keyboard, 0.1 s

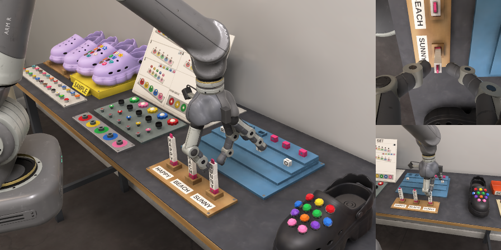R 17 564 922, -1 100 1, 85 1 52, 22, tips 0 -24 176, 30 120 161, 0 22 178, -30 120 161. Base. Camera 666, -3 45 89, 100 7 0

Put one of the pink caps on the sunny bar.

> r2 index 0 0 -1
